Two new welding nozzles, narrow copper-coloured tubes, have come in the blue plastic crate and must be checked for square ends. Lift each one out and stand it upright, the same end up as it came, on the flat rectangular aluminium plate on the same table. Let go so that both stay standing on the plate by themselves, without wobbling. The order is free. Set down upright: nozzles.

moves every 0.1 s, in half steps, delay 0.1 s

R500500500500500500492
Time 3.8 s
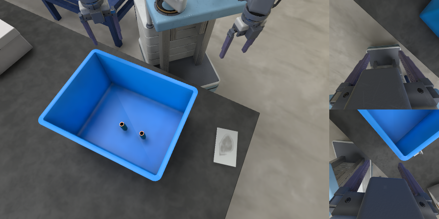C568 R446620366500600500405500469080e492513405 L562625356500600500405500469080e581518413

R505496491
R509490476499502502493
R518484455498504501500
R525478438498504501492
R530476421496506501500
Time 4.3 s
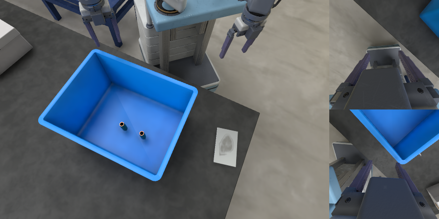C568 R449618359499600499404499471057e493513403 L562625356500600500405500469080e581518412

R532478405495508503493
R536486394493512502500
R538496386493514502500
R541514385491516502500
R542530387492518500500
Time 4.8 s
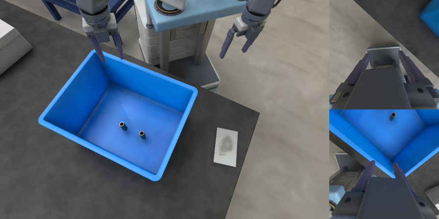C568 R457615336497600495402496480050e491516394 L562625356500600500405500469080e581518413

R543546392492520500500
R542554394490522499500
R543562398490524499500
R542564400490524497500
R542566402490526497500
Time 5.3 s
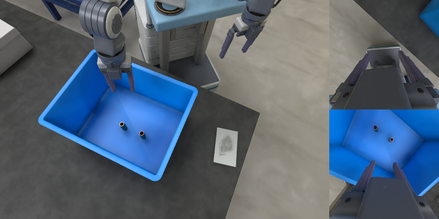C568 R466627312496599490400496497050e490523376 L562625356500600500405500469080e581518413

R542568402488526497500
R541570406488526497500
R539570410491524495500
R532570426493520496500
R524572447495516496500
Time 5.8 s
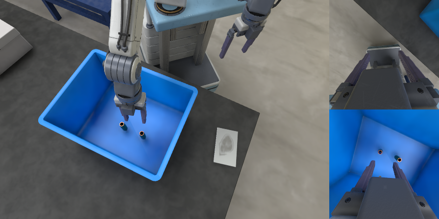C568 R475643292496599485401499516050e491536358 L562625356500600500405500469080e581518413

R514566469
R506558485
R501540496498502499500
R500522500
hold
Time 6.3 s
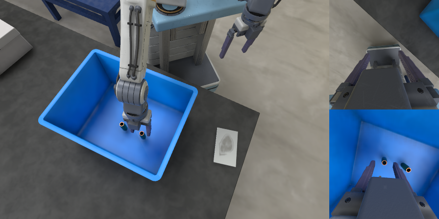C568 R477654288496599483402500521050e490543352 L562625356500600500405500469080e581518413

hold
hold
R499514502
R499532502
R498554501
R498566501
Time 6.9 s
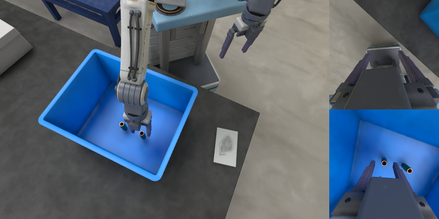C568 R477658288496599483402500521050e490545350 L562625356500600500405500469080e581518412

R498570501
R499566502
R499552502
R500538500
R500522500
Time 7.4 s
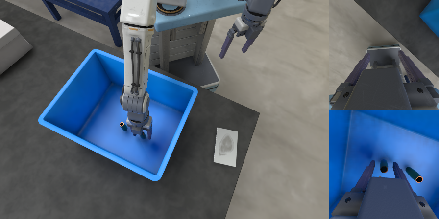C568 R476672288497599483402500521050e488553345 L562625356500600500405500469080e581518412

hold
hold
R500500500500500500460
R500500500500500500460
R500500500500500500462
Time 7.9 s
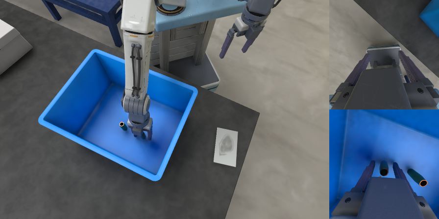C568 R476674288496599483402500521023e488554344 L562625356500600500405500469080e581518412

hold
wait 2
R500480500 L514500496500496500500
R500458500 L530500490500490500500
R501430498 L552500486500484500500
R504414501 L568500483500478500500
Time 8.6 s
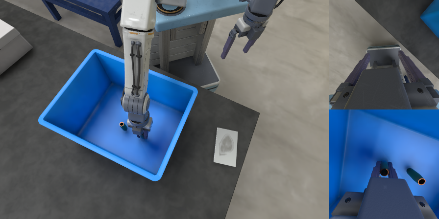C568 R476669288496599483402500521019e489550347 L565625355500600500406500466080e583519412

R515396500500496500500 L587500482500472500500
R528382498500494500500 L599498484500468500500
R541376496500490500500 L597498489501470498500
R550376494500490500500 L588498493501472498500
R554378493500488500500 L570500496501478498500
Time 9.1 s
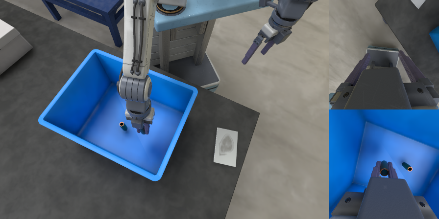C568 R482645288497598483401500517019e494536357 L584625351500600500416500447080e590519411

R561378493500486500500 L552500499498484499500
R567382493502484501500 L531500501498490499500
R576390489502482499500
R590406485501480498500
R604426479501478498500
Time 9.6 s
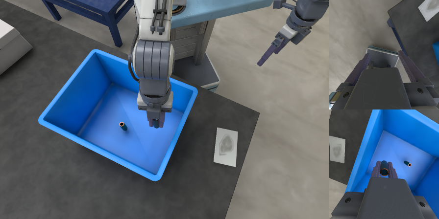C568 R496619285499599483400500505019e502529365 L593625351500600500421499438080e592518411

R618462477500476500500 L500500500
R625496473500474500500
R623532472500474500500
R619554473498476499500
R612572475498478499500
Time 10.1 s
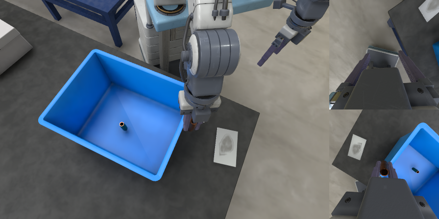C568 R522615280502599483401499486019e513534359 L593625351500600500421500438080e592518411

R607580478499480498500
R600588480501480498500
R596594480501482498500
R594596480498484499500
R589600481498484499500
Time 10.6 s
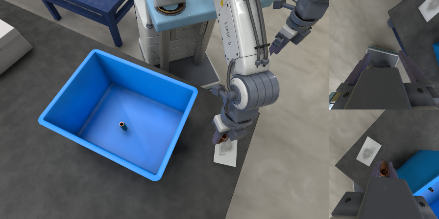C568 R546634275505599484404500471019e524548350 L593625351500600500421500438080e592518411

R582602483498486499500
R571602486500488500500
R553598491
R531590495498494499500
R513574498
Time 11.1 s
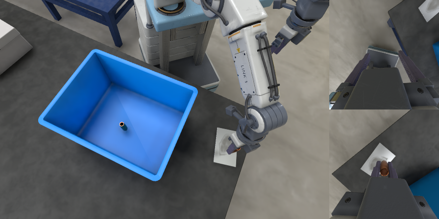C568 R562657271506599484407500463019e533566343 L593625351500600500421500438080e592518411

R505556497
R502534499
hold
hold
hold
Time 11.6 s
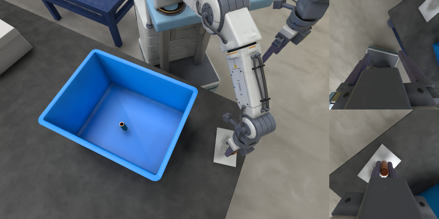C568 R563667271506598484408500462019e534570342 L593625351500600500421500438080e592518411

R500508500
R500516500
R500524500
R500524500
R499524502
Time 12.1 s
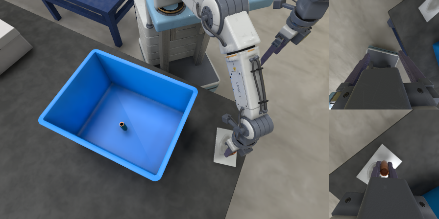C568 R563670271506598484408500462019e534573341 L593625351500600500421500438080e592518411

R500520500
R500516500
R500512500
hold
R500502500500500500531
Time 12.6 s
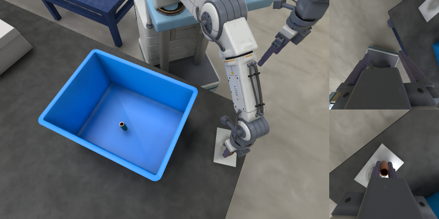C568 R563674271506598484408500462019e534575341 L593625351500600500421500438080e592518411

hold
hold
hold
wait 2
R500482500
R500460500
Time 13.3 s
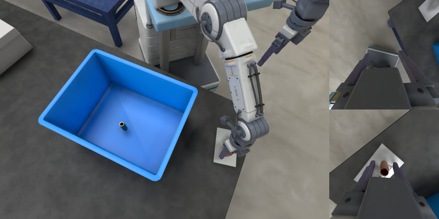C568 R563673271506598484408500462050e534575341 L593625351500600500421500438080e592518411

R500434500
R498420501
R495400503
R486388504502502501500
R467386507500506500500
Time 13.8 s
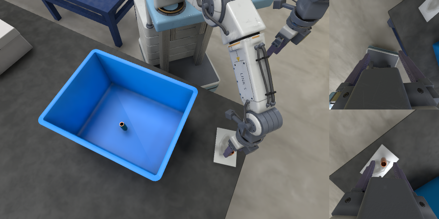C568 R562654271506598484408500462050e532563344 L593625351500600500421500438080e592518411

R445390511500510500500
R424398517500512500500
R415404519502514501500
R408410521502516501500
R406412522500516500500
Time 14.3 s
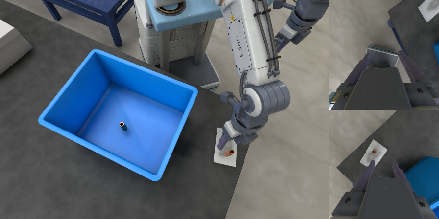C568 R546632274505598483404500471050e523545352 L593625351500600500421500438080e592518411

R401418525500518500500
R396424525500518500500
R390438526502520501500
R383450528502522501500
R378468531502526501500
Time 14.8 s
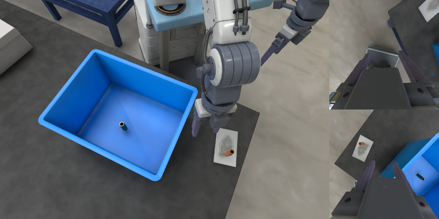C568 R522616280503598482401500485050e511532361 L593625351500600500421500438080e592518411

R376484532500526500500
R376504532499528502500
R376520532501528502500
R378534531502528501500
R383548530502528501500
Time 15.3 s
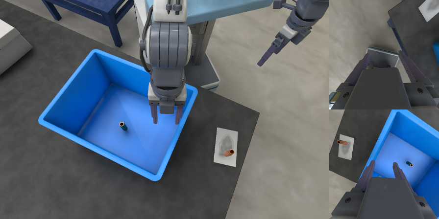C568 R495617287499598483400500506050e500527367 L593625351500600500421500438080e592518411

R387558529500526500500
R392568526499526502500
R394574525499526502500
R399578524499524502500
R404582521500522500500
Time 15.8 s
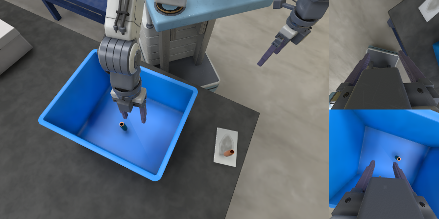C568 R470632293495598483404500526050e490531364 L593625351500600500421500438080e592518411

R413584520500520500500
R433584515500516500500
R455580512499512502500
R475568505
R489554503
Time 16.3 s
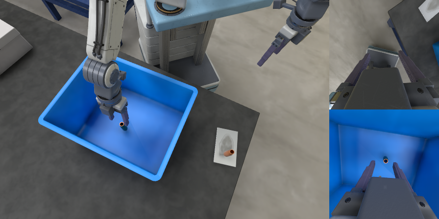C568 R456650297494598484407500537050e481539358 L593625351500600500421500438080e592518411

R498534501500500500500
hold
hold
hold
R500516500
R499532502
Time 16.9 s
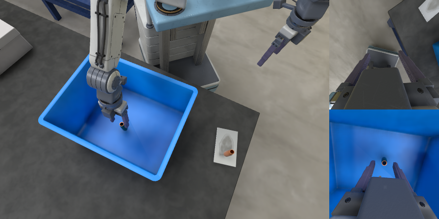C568 R456654297494598484407500537050e480541356 L593625351500600500421500438080e592518411

R499554504
R499566504
R499570502
R500566500
R500552500
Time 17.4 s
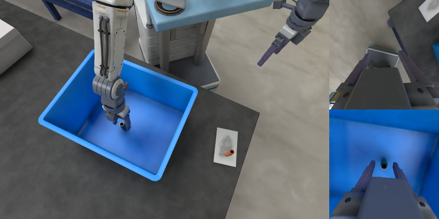C568 R456667297494598484407500537050e477549351 L593625351500600500421500438080e592518411

R500538500
R500522500
hold
hold
R500500500500500500460
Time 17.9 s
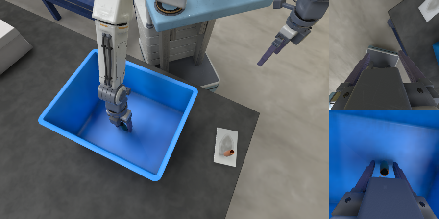C568 R456674297494598484407500537050e477553349 L593625351500600500421500438080e592518411

R500500500500500500460
R500500500500500500468
hold
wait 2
R500480500
R500456500
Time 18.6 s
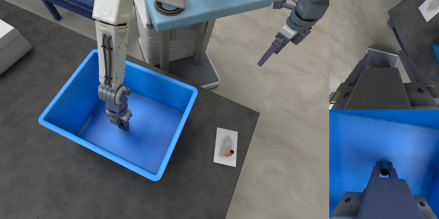C568 R456673297494598484407500537020e477552349 L593625351500600500421500438080e592518411

R500430500
R504412499
R526400497500494500500
R549394496500488500500
R573394494502484501500
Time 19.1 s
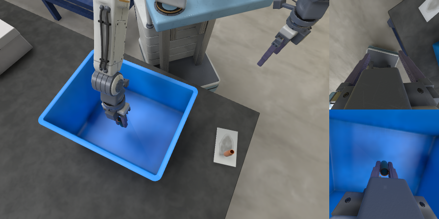C568 R460654297494598483406500534020e482540357 L593625351500600500421500438080e592518411

R586398492502482501500
R595402491500480500500
R597404491501478498500
R598404492501476498500
R601406490501476498500
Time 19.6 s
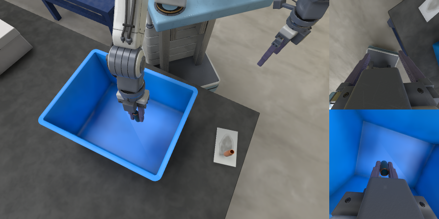C568 R480632295496598483402500519020e494529366 L593625351500600500421500438080e592518411

R605410490500474500500
R608416488500474500500
R614426488500474500500
R619440487501472498500
R627464488501470498500
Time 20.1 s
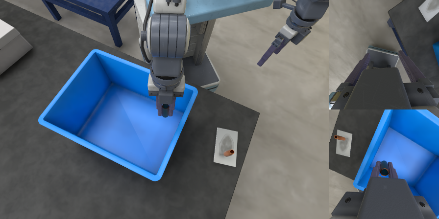C568 R505614292500598482400499499020e504524372 L593625351500600500421500438080e592518411

R631490487501470498500
R629524488500472500500
R622550488500474500500
R614570490498476499500
R607582492499476498500
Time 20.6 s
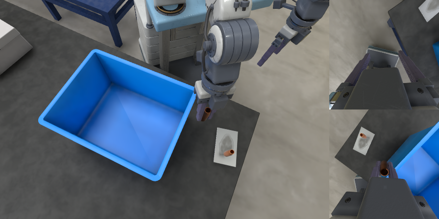C568 R533619289503599483402499478020e515529366 L593625351500600500421500438080e592518411

R602592493501478498500
R598596494501480498500
R594598493500482500500
R589600495498482499500
R583602495498484499500
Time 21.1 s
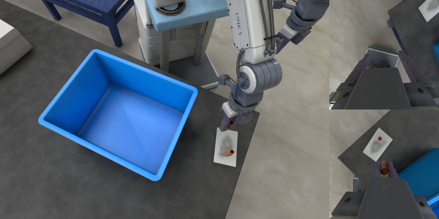C568 R554641287506599484407500463020e527541356 L593625351500600500421500438080e592518411

R575604495499486498500
R555600498501490498500
R534592498
R517574499
R506556500
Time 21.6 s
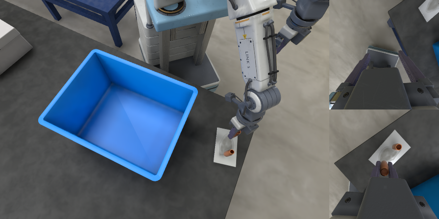C568 R566662287508599485410500456020e535555349 L593625351500600500421500438080e592518411

R502534501
hold
hold
hold
R498506499
R498516499
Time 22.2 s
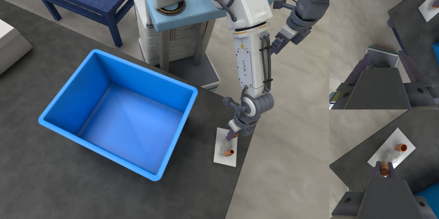C568 R566667287508599485410500457020e536558348 L593625351500600500421500438080e592518411

R500524500
R500526500
R500524500
R500520500
R500514500
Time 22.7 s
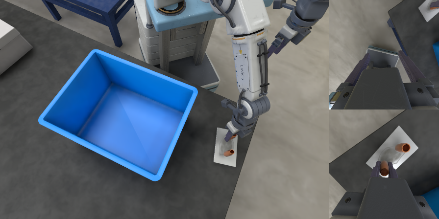C568 R566672287508599485410500457020e537562347 L593625351500600500421500438080e592518411

R500510500
R500506500
R500504500500500500530
hold
hold
